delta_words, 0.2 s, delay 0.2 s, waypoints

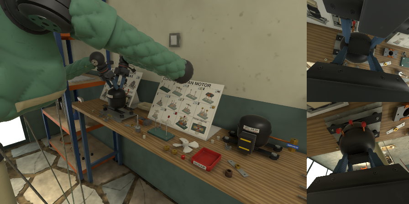R -239 257 1139, -26 92 -28, 73 0 -69, 60. L -264 257 1112, 33 88 35, 73 0 -68, 60. Base. Camera 459, 0 31 95, 100 0 0

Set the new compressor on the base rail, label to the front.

R down 4 away 1 tipaway 0 close 10 L down 5 near 1 tipaway 0 close 10 B500500500
